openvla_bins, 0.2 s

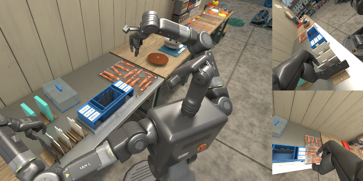R -11 -210 876, -7 73 68, -41 -64 65, 19, tips 15 23 124, 15 71 125, 7 44 75, -10 40 66, -21 39 59. L -465 215 776, -7 72 69, -58 53 -62, 10, tips 15 -29 124, 15 -64 125, 7 -43 74, -10 -41 66, -22 -40 59. Base. Camera 1753, 7 -73 -68

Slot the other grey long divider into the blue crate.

128 128 128 128 128 128 51 128 128 128 128 128 128 128 128 128 128 128 128 128 128 128 127 132 130 128 129 129 26 128 128 128 128 128 128 128 128 128 128 128 128 128 128 128 128 128 128
